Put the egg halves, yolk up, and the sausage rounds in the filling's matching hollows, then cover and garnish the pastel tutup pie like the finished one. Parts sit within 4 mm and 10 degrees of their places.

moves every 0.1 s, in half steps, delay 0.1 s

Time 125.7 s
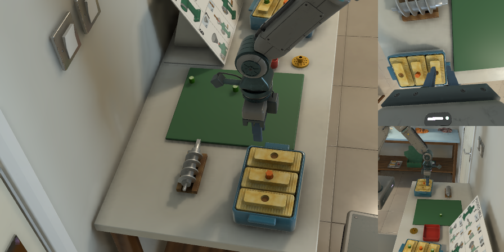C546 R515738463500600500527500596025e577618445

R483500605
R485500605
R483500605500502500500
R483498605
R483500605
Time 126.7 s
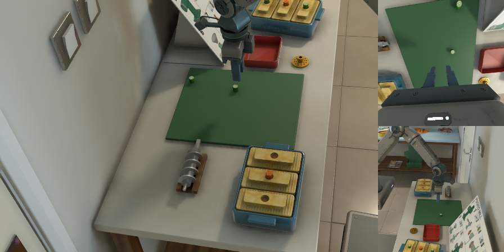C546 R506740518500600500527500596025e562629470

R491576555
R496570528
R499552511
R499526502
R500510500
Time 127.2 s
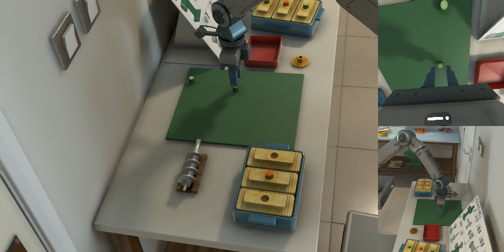C546 R505756529500600500527500596025e553641479

hold
hold
hold
hold
R498512499
R498526499
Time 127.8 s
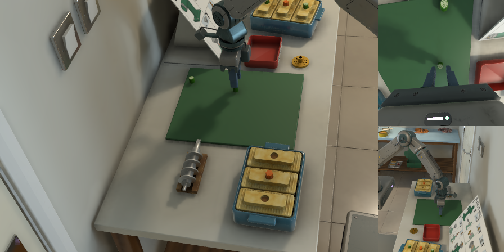C546 R505757528500600500527500596025e552641480

R498530499
R498522501
R500510500
R500504500
hold
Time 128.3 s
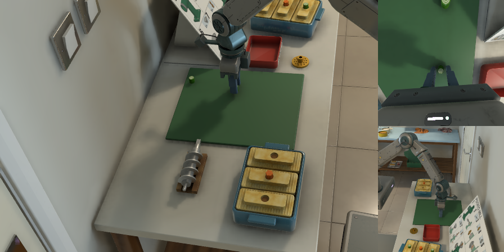C546 R504762528500600500527500596025e550644481

R500500500500500500489
hold
hold
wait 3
R502474499
R503446495
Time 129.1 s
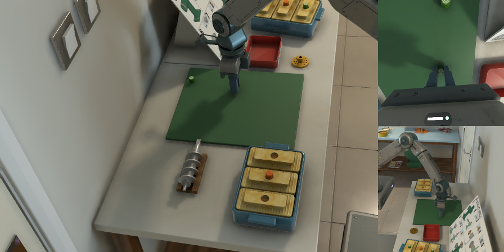C546 R504762528500600500527500596015e550644481

R505420482
R508412464
R515420439
R521440417
R525466401
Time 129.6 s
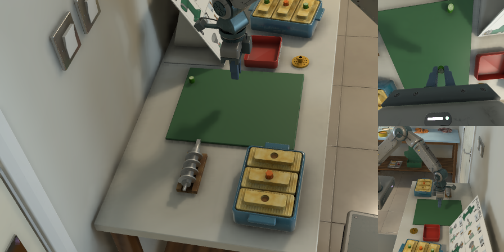C546 R506744521500600500527500596015e559632473

R525486395
R528498391
R528502391
R528500391e534476446
R526500392
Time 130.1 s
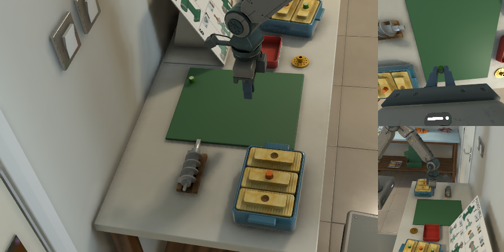C546 R513739494499600501527500596015e569622459

R526500392
R527502394
R527504394
R526506398
R520510419
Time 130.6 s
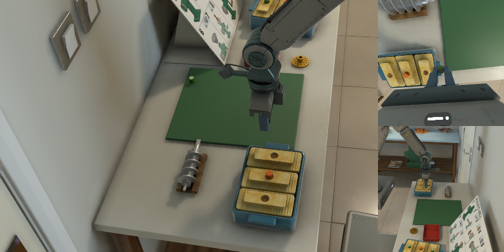C546 R520740466499600500527500596015e578617447

R513514446
R507510475
hold
hold
R498500501
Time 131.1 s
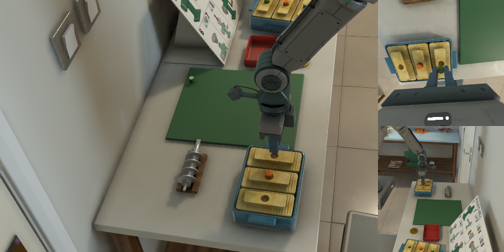C546 R524742453500600500527500596015e581616443

hold
hold
R498518501
R496534501
R496534501
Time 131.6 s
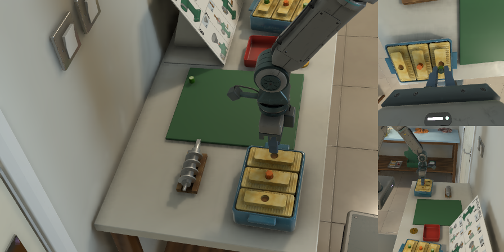C546 R523743453499600500527500596015e579617443

R498522501
R502512499
hold
hold
hold
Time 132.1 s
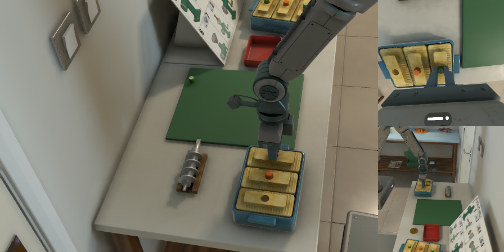C546 R523749453500600500527500596015e575619442

R500498500500500500510
hold
R500500500
hold
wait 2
R500472500
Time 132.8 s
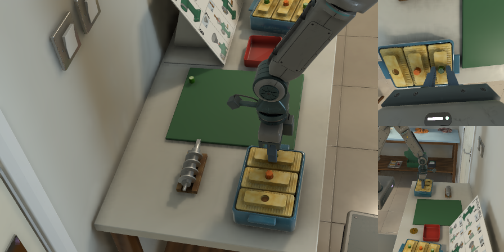C546 R523749453500600500527500596025e575619442

R497448505
R484446530
R468464560
R455482582
R452492591
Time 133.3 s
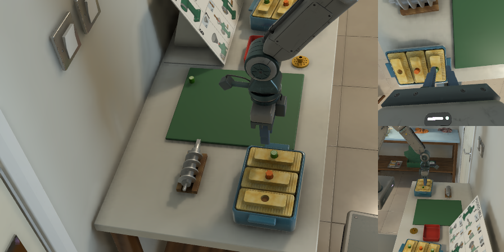C546 R518739461500600500527500596025e579617445

R451496594
R448500593e450528527
R448500593
R449500594
R449500594
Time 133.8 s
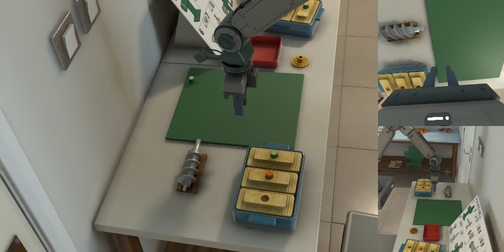C546 R505738485500600500527500596025e567623453

R449500594
R448500593
R449498594
R451498594
R451500594
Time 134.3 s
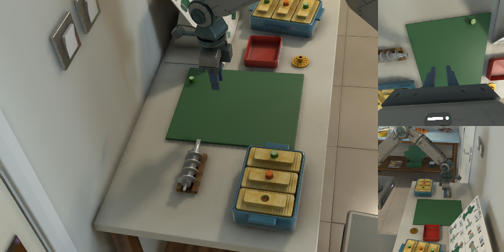C546 R491738510500600500527500596025e555634465

R448502593
R448506593
R449518590
R454536585
R464560567
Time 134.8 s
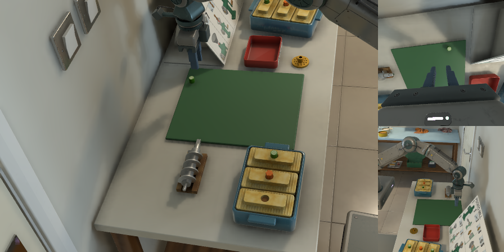C546 R478741534500600500527500596025e545651481

R474576547
R485570525
R493552511
R499526502
hold
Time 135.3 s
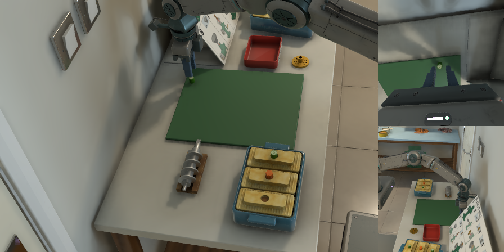C546 R473756543500600500527500596025e540669492

hold
hold
R499512498
R499526496
R499530496
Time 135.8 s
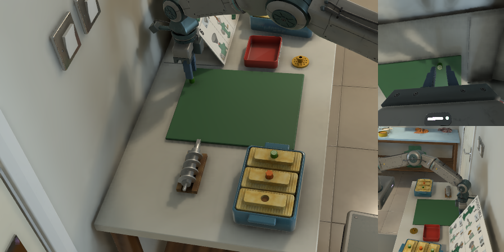C546 R473758542500600500527500596025e540670492

R499522498
hold
R500504500
hold
R500500500500502500489
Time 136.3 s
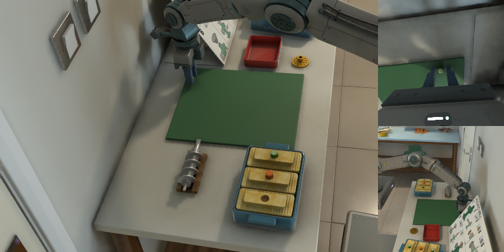C546 R473762542500600500527500596025e539672492

hold
R500500500500500500500
hold
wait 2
R499474498
R501446496e508470483
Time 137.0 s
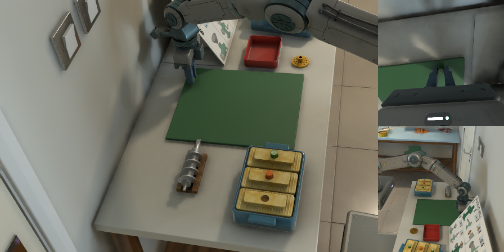C546 R473762542500600500528500596015e539672492

R507418481
R513408465
R522418439
R530440418
R533466400
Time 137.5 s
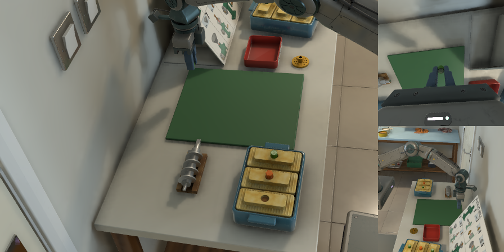C546 R477742533500600500528500596015e543657484

R536486396
R537498393
R537500393
R535500394
R535500394
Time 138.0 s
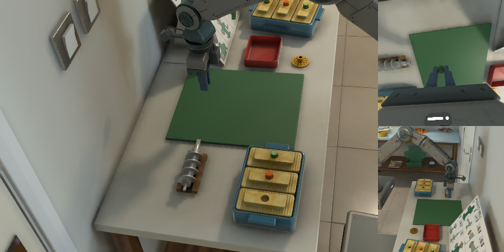C546 R486739505499600500528500596015e551638466

R537500393e532464438
R537500393
R535500394
R536500396
R538500395
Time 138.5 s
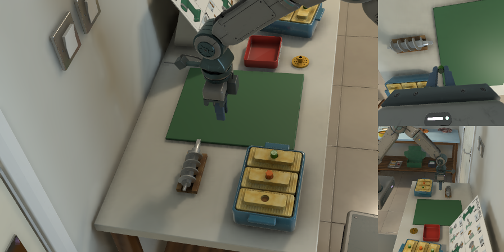C546 R495739477499600500528500596015e560629451

R537500393
R535500394
R535500394
R536500396
R538502395
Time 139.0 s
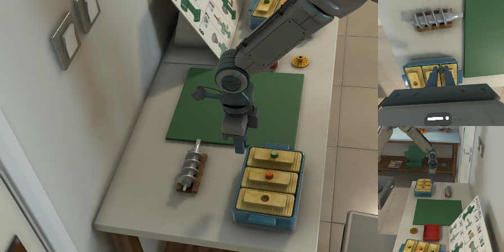C546 R505739449499600500528500596015e570623440

R536504396
R533506400
R527510421
R518512447e507504469
R509510474e502504479
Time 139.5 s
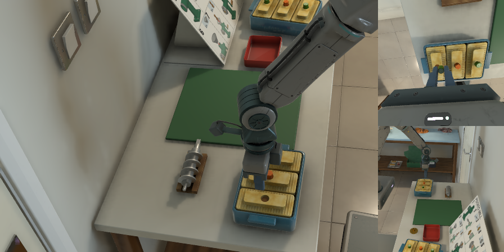C546 R513741425499600500528500596015e577621430

Re500502494
hold
hold
R502516499
R503532497
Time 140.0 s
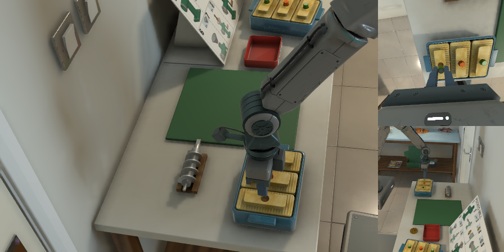C546 R514742423499600500528500596015e577621428

R502534499
R500524500
R500512500
hold
hold
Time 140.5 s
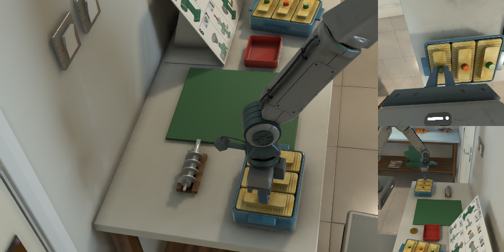C546 R515749423500600500528500596015e573624426

hold
R500500500500500500510
hold
hold
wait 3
R501472502
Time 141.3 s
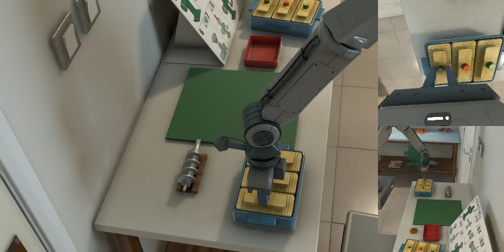C546 R515749423500600500528500596025e573624426

R501444502
R502422501
R504418501
R514414504
R525418507
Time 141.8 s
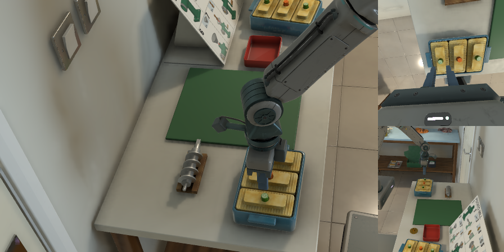C546 R515732423499600500528500596025e582618430

R529436508
R523458508
R512480505
R504494501
hold
